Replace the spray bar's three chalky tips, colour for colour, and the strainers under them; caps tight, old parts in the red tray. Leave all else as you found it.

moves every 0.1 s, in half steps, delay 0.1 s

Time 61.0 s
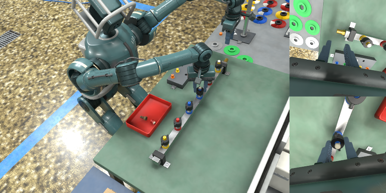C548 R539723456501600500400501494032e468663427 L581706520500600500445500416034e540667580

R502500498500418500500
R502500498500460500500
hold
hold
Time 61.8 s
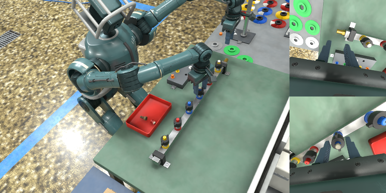C548 R539723456501600500420501440045e469666425 L581706520500600500445500416034e540667580

R496500501500504500500e498490504
R478502515500516500500
R460500527500530500500
R453500522500536500500
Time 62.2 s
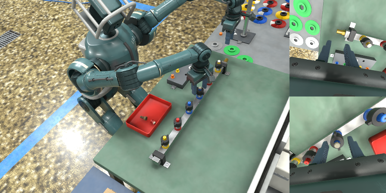C548 R537723457501600500417501444050e468664425 L581706520500600500445500416034e540667580

R452500510500536500500
R461500493500536500500
R471500476502536500500
R482500464502536500500
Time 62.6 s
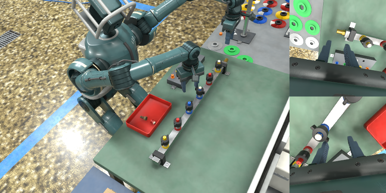C548 R527723460501600500405501469051e462659421 L581706520500600500445500416034e540667580

R497500457500536500500
R511500461500536502500
R522500467500538502500e507498509
R534500484500538500500
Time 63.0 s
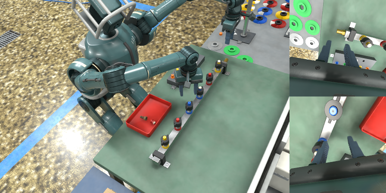C548 R526723451500600501400500496050e458659418 L581706520500600500445500416034e540667580

R542500499498536500500
R542500517498536500500
R540500535500536498500
R532500550500530498500
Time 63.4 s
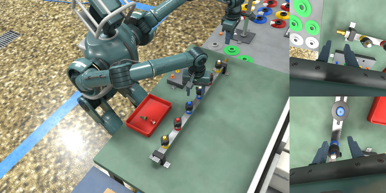C548 R534723451500600500403500525050e464660424 L581706520500600500445500416034e540667580

R519500557500522500500
R501500557500512500500
R482500548
R462500531
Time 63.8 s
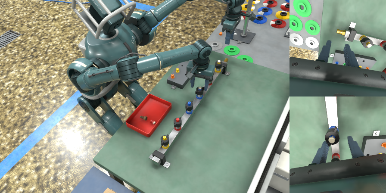C548 R538723462500600500409500542051e469660432 L581706520500600500445500416034e540667580

R452500510e470472482
R451500486
R456500464500500500500
R474500448
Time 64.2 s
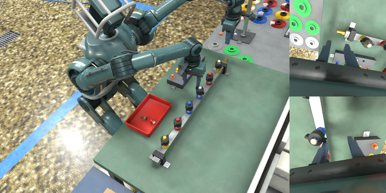C548 R529723465500600500409500541050e464655429 L581706520500600500445500416034e540667580

R491500442
R510500449
R531500460
R545500481
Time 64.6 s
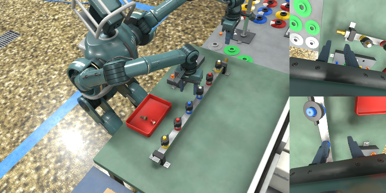C548 R527723454501600500409500541050e459655422 L581706520500600500445500416034e540667580

R550500504
R547500528
R536500547
R515500556
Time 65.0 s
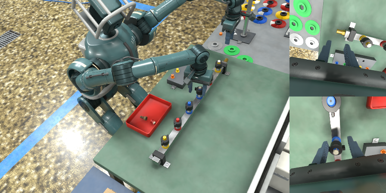C548 R537723454500600500409500541050e466660427 L581706520500600500445500416034e540667580

R495500556e507488527
R472500543e491478511
R459500525
R452500500
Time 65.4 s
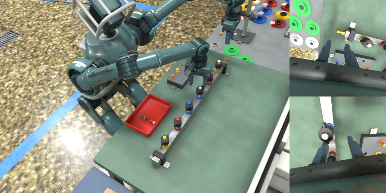C548 R536723465500600500409500541051e468658433 L581706520500600500445500416034e540667580

R452500480
R463500459
R479500445
R497500443
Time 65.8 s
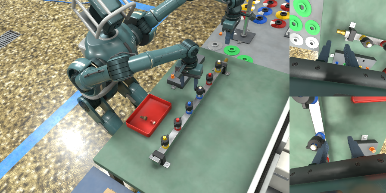C548 R527723462501600500409501541051e461654426 L581706520500600500445500416034e540667580

R518500452
R536500470
R546502488
R549502512
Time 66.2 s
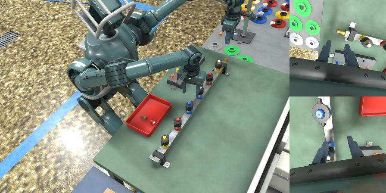C548 R530723452500600500409500541050e461657422 L581706520500600500445500416034e540667580

R545500530
R529500526e524504533
R513500510
hold
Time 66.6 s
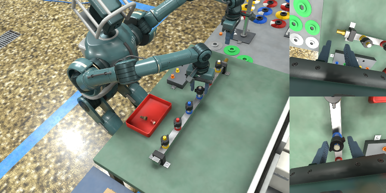C548 R538723456500600500409500541050e468660429 L581706520500600500445500416034e540667580

R500500498
hold
hold
R500500500500544500500
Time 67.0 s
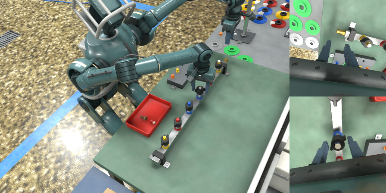C548 R539723456500600500409500541050e468660430 L581706520500600500445500416034e540667580

R500500500500590500500
R500500500500604500500
R500500500500598500500
R500500500500560500500e496486516
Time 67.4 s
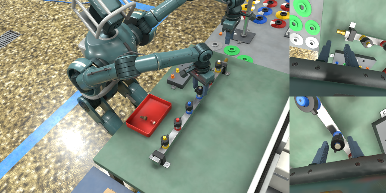C548 R539723456500600500450500587050e468658431 L581706520500600500445500416034e540667580

R500500500500520500500
hold
R500500500500500500460
R500500500500500500460
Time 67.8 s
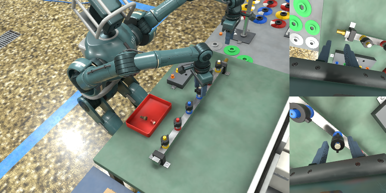C548 R539723456500600500467500594050e467656434 L581706520500600500445500416034e540667580

R500500500500500500460
R500500500500500500460
hold
hold
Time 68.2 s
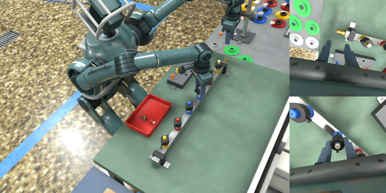C548 R539723456500600500467500594032e467656434 L581706520500600500445500416034e540667580

R500500500500492500500
R500498500500458500500
R500498500500422500500
R500496500500406500500
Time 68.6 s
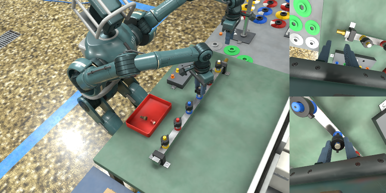C548 R539723456500600500447500585031e468657433 L581706520500600500445500416034e540667580

R500494500500404500500
R500494500500404500500
R500492500500410500500e501508492
R500492500500444500500
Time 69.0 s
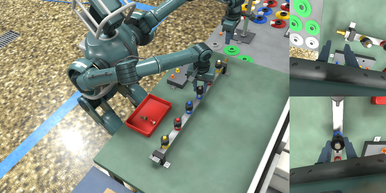C548 R539722456500600500404500528031e468661429 L581706520500600500445500416034e540667580

hold
hold
R500502500
R500500500 L498500498
R500488500 L493500491
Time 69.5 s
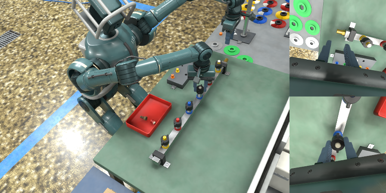C548 R539722456501600500401501512031e468661429 L581706520500600500445500416034e540667580

R500472500 L487502478
R498450500500502500500 L473504458
R495438493500504500500 L461506441
R480448469500506500500 L451508425
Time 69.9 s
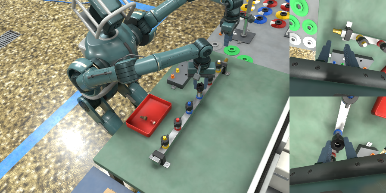C548 R539716456500600500401500513031e467660430 L578707515500600500445500416034e540667578

R461468443500508500500 L446508417e502480450
R448484421500508500500 L444508414e499478443
R441494412500506500500 L444508416
R441500412502506502500e433494439 L444508416
